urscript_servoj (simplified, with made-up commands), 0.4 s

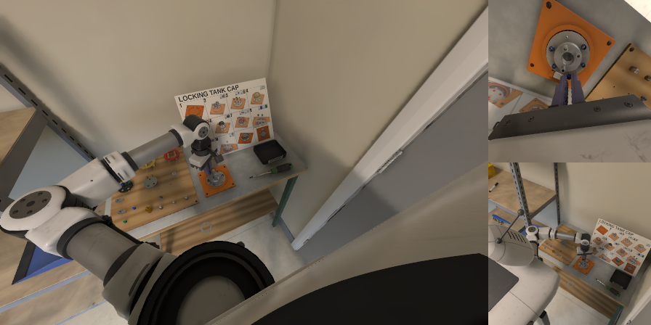R joints -49 91 93 115 90 87 73, 681 -65 849, 1 0 -100, -65 76 0, 8. Torso joints 604. Base. Camera 240 -32 1391, 59 -27 -76, -41 -91 0
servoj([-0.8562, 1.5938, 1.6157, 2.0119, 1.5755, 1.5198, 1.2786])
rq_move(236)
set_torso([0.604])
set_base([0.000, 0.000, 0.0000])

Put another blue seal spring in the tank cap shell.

servoj([-0.8537, 1.5764, 1.6461, 2.0085, 1.6047, 1.4991, 1.2784])
rq_move(255)
